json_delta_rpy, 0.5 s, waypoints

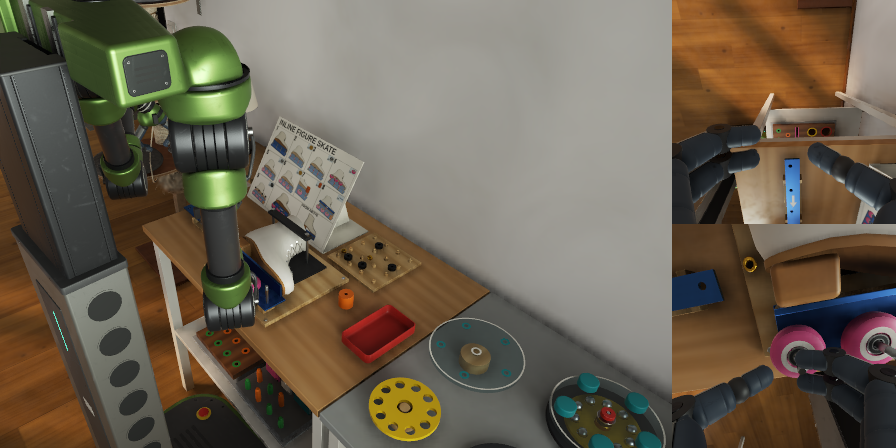R 273 137 91, -1 0 -100, -16 -99 0, 18, tips 0 -18 130, 12 18 132, -12 18 133. L 376 601 181, 0 -1 -100, 98 -20 0, 39, tips 0 28 129, 12 -27 131, -12 -27 131. Base. Camera -333 -908 960, 60 57 -56, 71 -71 3

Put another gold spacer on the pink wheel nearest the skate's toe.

{"right": {"position": {"x": -7.4, "y": -16.6, "z": 24.7}, "rotation": {"roll": -0.3, "pitch": -0.6, "yaw": 0.0}, "thumb": {"thumb_x": 0.0, "thumb_y": 0.3, "thumb_z": -0.6}, "index": {"index_x": 0.0, "index_y": -0.6, "index_z": -1.9}, "middle": {"middle_x": 0.0, "middle_y": -0.8, "middle_z": -2.0}}, "left": {"position": {"x": -0.8, "y": -0.9, "z": 0.6}, "rotation": {"roll": 0.1, "pitch": -0.2, "yaw": 0.0}, "thumb": {"thumb_x": 0.0, "thumb_y": -0.6, "thumb_z": -0.1}, "index": {"index_x": 0.0, "index_y": -0.1, "index_z": -0.1}, "middle": {"middle_x": 0.0, "middle_y": -0.3, "middle_z": -0.1}}, "base": {"forward": -0.6, "left": 0.0, "turn_left": 0.0}}
